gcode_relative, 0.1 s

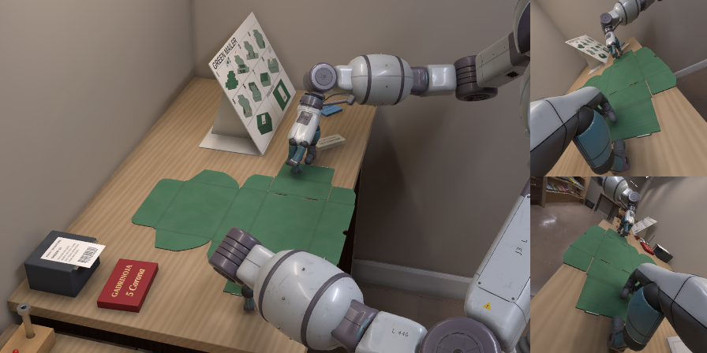R 637 -254 1, 2 9 -100, 24 97 9, 24, tips 24 27 133, 25 89 135, 9 54 93. L 640 259 1, 3 -9 -100, -27 96 -9, 23, tips 24 -28 133, 25 -89 135, 8 -54 93. Base. Camera 327 1342 1028, 21 -81 -54, -97 -26 1

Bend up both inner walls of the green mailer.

T1 G91 G1 X-0.4 Y2.0 Z0.6 A0.0 B0.0 C0.0 S24.3
T2 G91 G1 X-0.6 Y-2.1 Z0.3 A0.0 B0.0 C0.0 S23.7
